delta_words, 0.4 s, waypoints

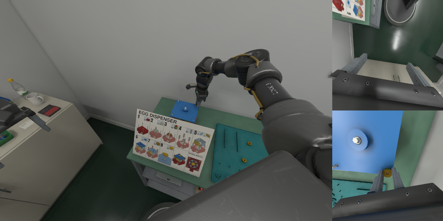R 221 587 614, 0 100 0, 0 0 100, 24. L -403 315 166, 0 100 0, -39 0 -92, 110. Base. Camera 754, 0 73 69, 100 0 0

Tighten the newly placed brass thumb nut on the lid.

R up 1 cw 55 close 7 L near 1 B500500500
